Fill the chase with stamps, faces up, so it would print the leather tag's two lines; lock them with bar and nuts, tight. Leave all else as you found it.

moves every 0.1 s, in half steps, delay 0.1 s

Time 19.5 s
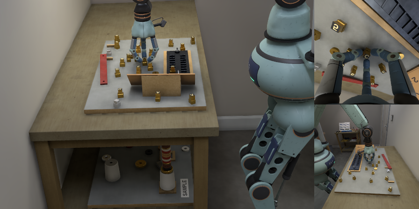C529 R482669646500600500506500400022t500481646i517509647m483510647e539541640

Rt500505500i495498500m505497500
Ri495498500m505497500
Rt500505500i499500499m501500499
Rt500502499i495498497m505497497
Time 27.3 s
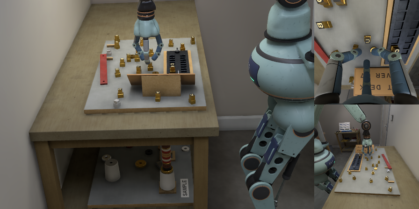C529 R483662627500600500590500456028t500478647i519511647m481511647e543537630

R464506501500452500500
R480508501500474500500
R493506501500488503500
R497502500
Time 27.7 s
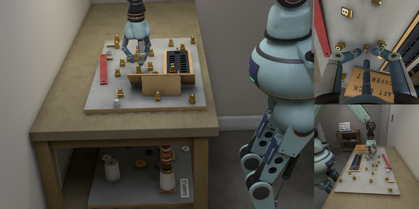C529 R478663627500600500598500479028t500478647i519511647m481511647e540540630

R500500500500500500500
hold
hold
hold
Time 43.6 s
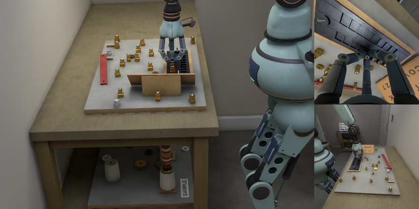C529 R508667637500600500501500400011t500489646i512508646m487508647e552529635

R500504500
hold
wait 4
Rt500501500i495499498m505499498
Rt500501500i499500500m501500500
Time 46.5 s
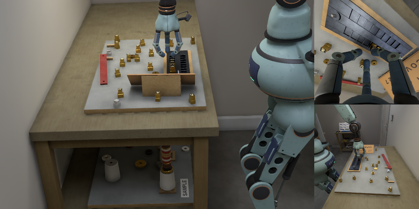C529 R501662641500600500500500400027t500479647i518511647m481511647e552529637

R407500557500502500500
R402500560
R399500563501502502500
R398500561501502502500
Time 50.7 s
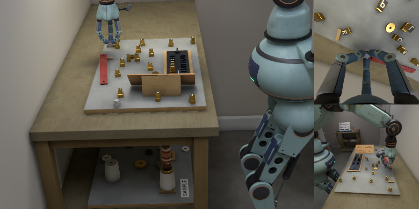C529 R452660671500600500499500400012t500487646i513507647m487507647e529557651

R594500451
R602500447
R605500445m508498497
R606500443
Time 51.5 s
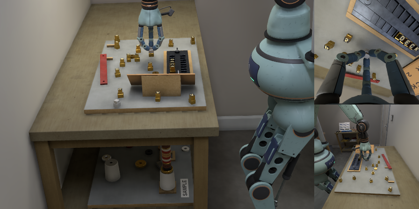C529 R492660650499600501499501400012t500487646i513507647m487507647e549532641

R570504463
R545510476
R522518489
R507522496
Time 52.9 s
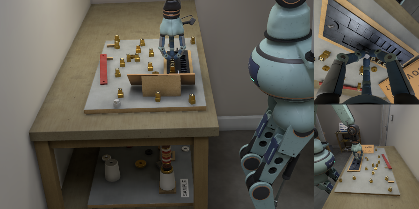C529 R508666641500600500500500400012t500488646i512507647m487507647e553529637

R500504503487502500500
R500504503490502500500
Rt500502499m509498496
R500502500
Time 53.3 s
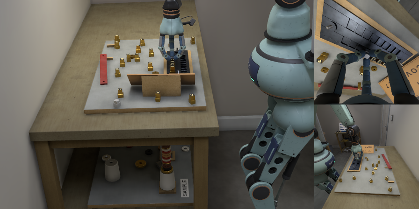C529 R508667641500600494499494400012t500488646i512507647m487507647e552529639

hold
hold
hold
R500502500
R502504499
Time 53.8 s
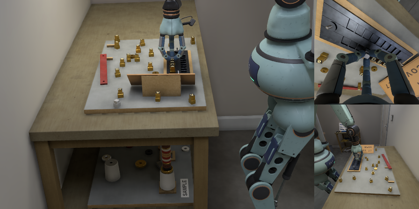C529 R508667641500600494499494400012t500487646i513507647m487507647e552529639

R500506500
R500508500
R500506500
R500504500
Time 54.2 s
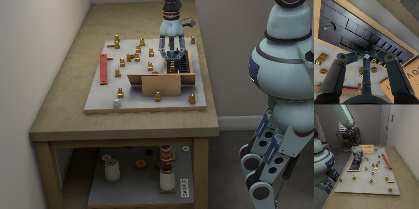C529 R508669641500600494499494400012t500487646i513507647m487507647e551530639

hold
hold
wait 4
R500498500t500501499i496499498m505499498
R500496500t500501500i499500500m501500500
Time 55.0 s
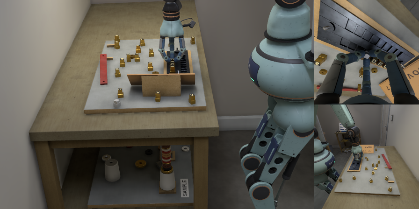C529 R508669641500600494499494400012t500487646i513507647m487507647e551530639

R500494500t500498500i502501500m498501500
R500494500t500496500i503502500m496502500
R500496500t500496500
Rt500497500
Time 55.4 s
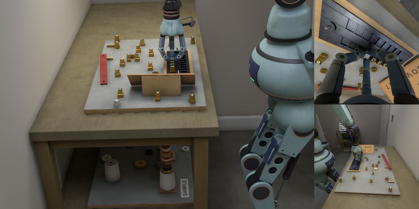C529 R508667641500600494499494400018t500484646i515509647m484509647e552530639

Rt500498500
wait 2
R500494500m501500500
R500488500
R500482500
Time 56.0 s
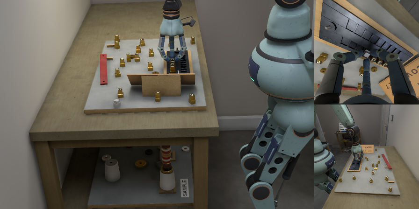C529 R508667641500600494499494400021t500482646i516509647m483509647e553529639

R500476500
R496478508500498500500
R490484519500496500500t500496501i503502500m497502500
R478492542500492500500
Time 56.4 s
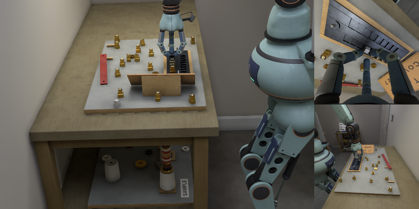C529 R508662642500600494500494400021t500482646i516509647m484509647e555527640

R465498565503488500500
R455502587503486500500
R447500599504484502500t500499500
R443500607506482501500
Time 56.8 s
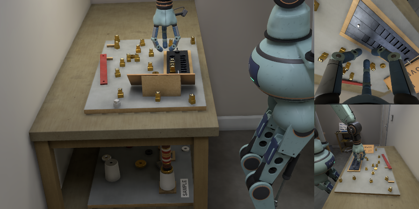C529 R500662657500600495509495401028t500478647i519511647m481511647e551531647

R443500607506482501500
R443500604506482501500
R445500603504482502500
R453504591504486502500
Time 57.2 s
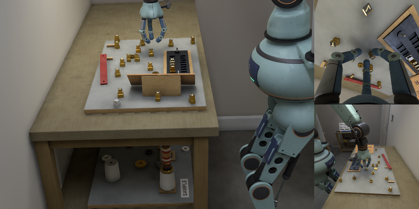C529 R487662680501600498523498403028t500478647i519511647m481511647e544540658

R460506574504488502500
R472506551503492500500
R485506528503496500500
R493504511
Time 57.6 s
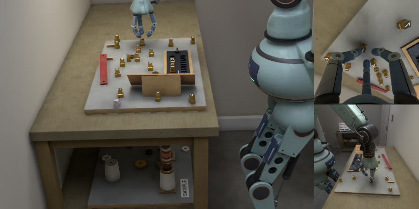C529 R480663694500600499530499405028t500478647i519511647m481511647e541546663

R497502503
R500502500
hold
hold
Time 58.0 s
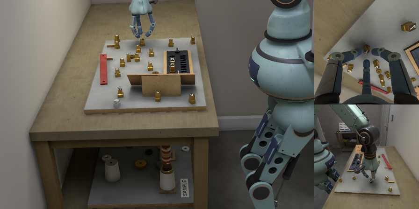C529 R479663696500600500530500405028t500478647i519511647m481511647e540547664

hold
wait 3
R500506500500492500500
R497512500500486500500
R497520500500488500500
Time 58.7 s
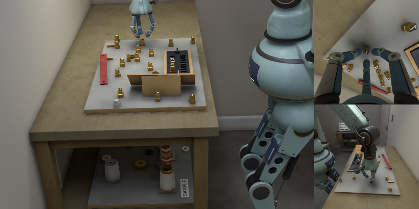C529 R479664696500600500534500406028t500478647i519511647m481511647e539548664

R500524500500492500500
R500520500
R500514500500498500500t500506500i495497500m505497500
R500510500
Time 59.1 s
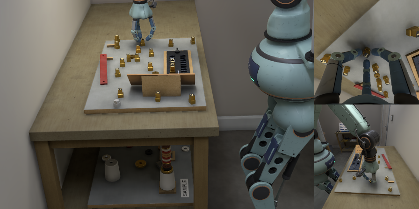C529 R479668696500600500539500408028t500478647i519511647m481511647e538550665

Rt500506500i495497500m505497500
Rt500506499i495497499m506497499
R500500500t500506499i495497499m506497499
Rt500506500i497498500m501499500
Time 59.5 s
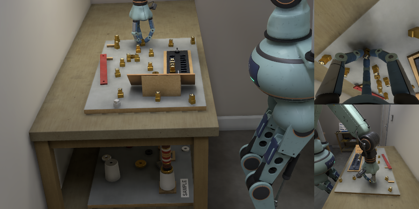C529 R479669696500600500539500408015t500486647i514508647m486508647e538550665

Rt500501499i497498498m503498498
Rt500504498i493496496m508496496
Rt500503497i492496495m509495495
R500498500i493497496m508496496
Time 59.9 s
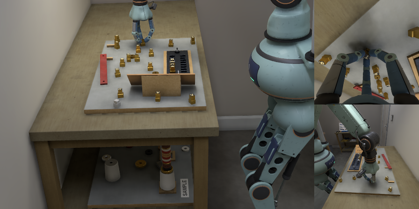C529 R479670696500600500539500408012t500487646i513507647m487507647e538550665

R500490500i493498497m507497496
R500480500
R500466500
R502454499
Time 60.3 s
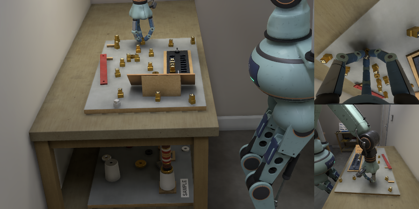C529 R479667696500600500539500408011t500487646i513507646m487506646e539548664

R503456495500502500500
R509468485500504500500
R522482464500508500500
R534494441500514500500
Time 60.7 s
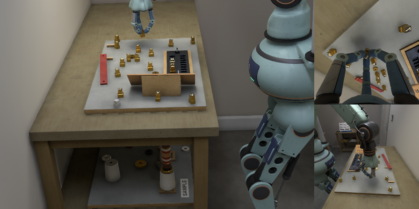C529 R481659693500600500537500407011t500487646i513507646m487506646e543542661

R546500421500520500500
R554500409499524498500
R559500402499524498500i492498497m508498497
R559500399499524498500
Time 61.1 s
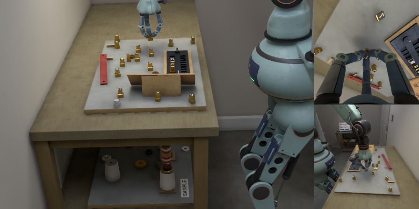C529 R491658676500600501522501402011t500487646i513507646m487506646e549533651

R559500399497526500500
R557500403497526500500
R550500417499522498500
R540504433499516498500
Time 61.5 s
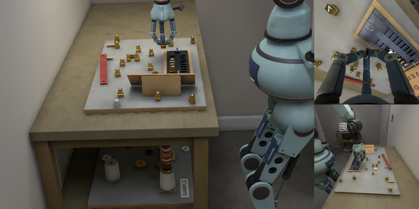C529 R502658657500600500506500400012t500488646i513507647m487507647e555528644

R526512456499510498500
R514518476499506498500
R504524492
R502526499
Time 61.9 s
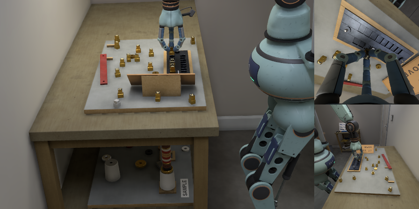C529 R509661646500600500496500400012t500488646i513507647m487507647e556527639

R500520500
R500510500
R500504500
Rt500502499i492498496
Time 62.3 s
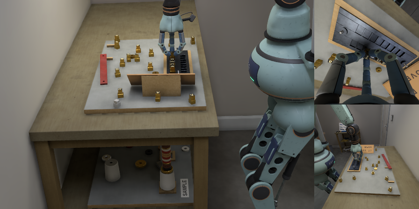C529 R509665646501600500496500400012t500488646i513507647m487507647e554528639

hold
hold
Rm508498497
hold
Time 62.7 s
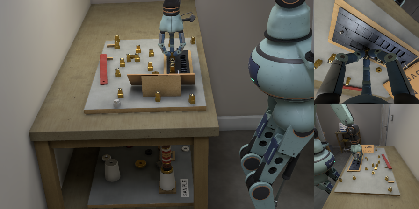C529 R509665646501600500497500400012t500487646i513507646m487507647e553528640

Ri492499497
hold
hold
R498502501501498502500
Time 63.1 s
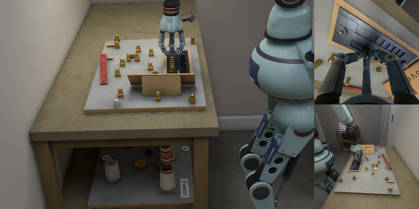C529 R509665646501600500497500400012t500488646i513507646m487507647e554528640

R500506503m509498496
R500506503500498500500
R498504501
hold
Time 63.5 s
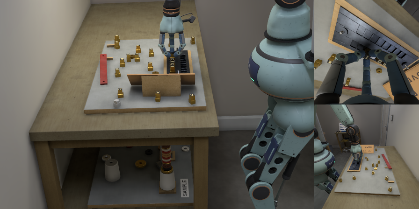C529 R508666646500600501498501400012t500488646i513507646m487507647e553529640

Rt500501500
hold
hold
R502502499
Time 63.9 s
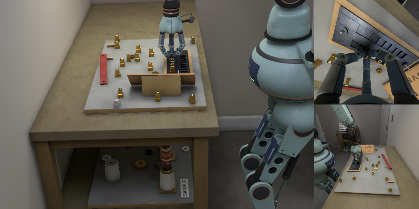C529 R508666646500600500498500400012t500487646i513507646m487507647e553529640

R502504499
R500506500
R500506500
R500506500
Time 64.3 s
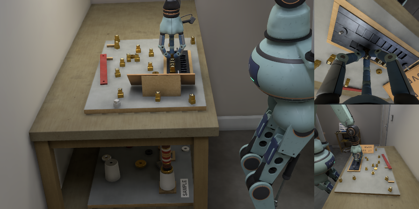C529 R508667646500600500498500400012t500487646i513507646m487507647e552530640

R500504500
hold
hold
hold
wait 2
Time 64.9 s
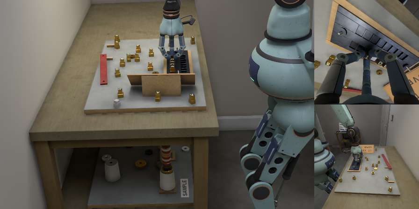C529 R508668646500600500498500400012t500487646i513507647m487507647e551530640

Ri496499498m504499498
Rt500501500i499500500m501500500
Rt500498500i502501500m498501500
Rt500495500i503502500m496502500
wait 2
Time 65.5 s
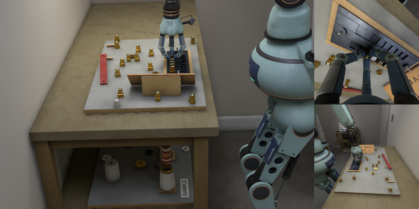C529 R508668646500600500498500400017t500484646i515508647m485508647e551530640

Rm499501500
Rt500499500
hold
R500498500
R500496500
hold
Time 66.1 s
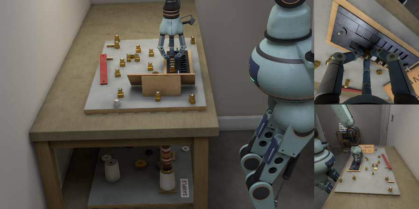C529 R508667646500600500498500400021t500482646i516509647m483509647e552530640

hold
hold
R500496500
R500490500
R500482500
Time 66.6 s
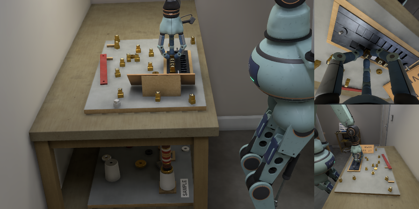C529 R508666646500600500498500400021t500482646i516509647m483510647e553529640

R501476502
R501478502500506500500
R499484506500516500500t500496501i503502500m498501500
R500492516500534500500
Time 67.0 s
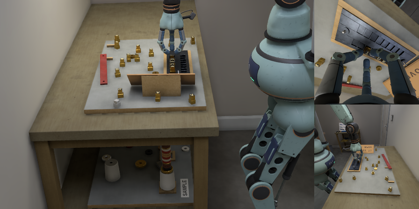C529 R509662647500600501492501400022t500481646i517510647m483510647e556527640

R500498526498552501500t500497500
R500500534498570501500m499501500
R499500540499584498500
R500500541499590498500
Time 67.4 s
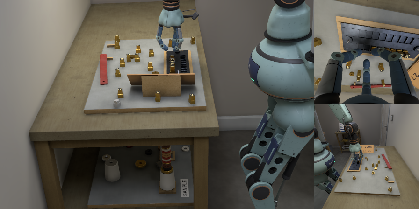C529 R509662652500600500453500412027t500478646i519511647m482511647e556527642

R499500543500592500500
R499500543500592500500
R500500544500594500500
R502500543500592500500
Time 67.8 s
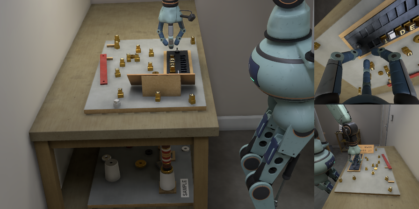C529 R508662663500600500405500470028t500478646i519511647m481511647e556528647

R502500543500592500500
R499500543498592501500
R499500543498592501500
R499500543500592500500
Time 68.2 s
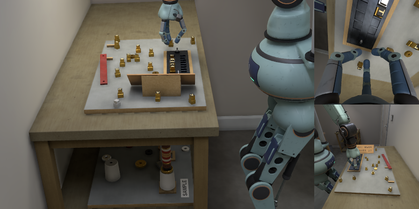C529 R508662671500600499405500530028t500478646i519511647m481511647e556528650

R500500541500592500500
R500500541500592500500
R500500544500594500500
R500500544500592500500
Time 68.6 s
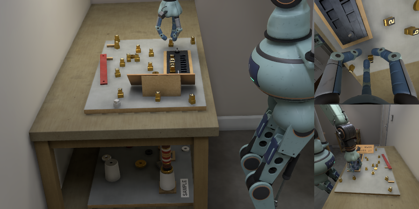C529 R508662681500600500453500588028t500478646i519511647m481511647e555530656

R500500541500588500500
R501502536500580500500
R500506528500566500500
R500506518501542502500
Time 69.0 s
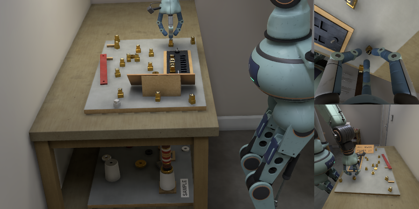C529 R509662689500600500511500599028t500478646i519511647m481511647e555532660

R500506510501522502500
R501506504500510500500
hold
hold
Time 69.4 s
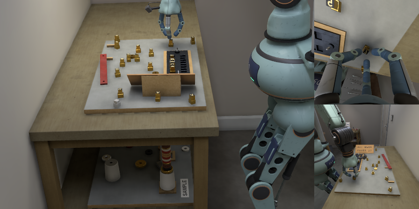C529 R508663690500600500521500598028t500478646i519511647m481511647e554533661

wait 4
R500506497
R502514496500502500500
R503520497
R502522499
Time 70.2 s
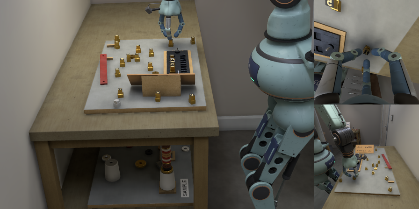C529 R509665690500600500522500598028t500478646i519511647m481511647e553534661

R500520500
R500516500t500505500i495497500m505497500
R500510500
hold
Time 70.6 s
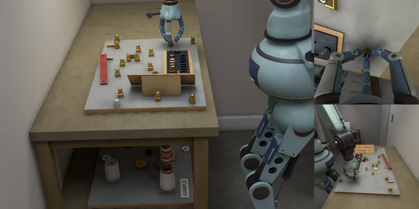C529 R509669690500600500522500598024t500480646i518510647m483510647e551536662

Rt500505500i495497499m505497499
Ri495497500m505497500
Rt500504500i498499500m505497500
Rt500505500i500500499m500500499
